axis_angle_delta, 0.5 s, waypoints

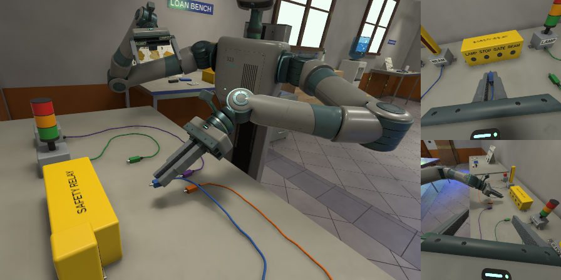R 462 -160 275, 47 72 -51, 78 -61 -14, 128. L 741 111 72, 75 -32 -58, -39 -92 0, 14. Camera 1060 406 379, -79 -44 -43, -53 85 9

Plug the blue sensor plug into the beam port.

right position: 0.0 -0.1 0.0; rotation: 0.52 -0.73 0.44 0.1
left position: 1.3 -11.2 -0.9; rotation: -0.12 -0.06 0.99 1.7; gripper: 0.0
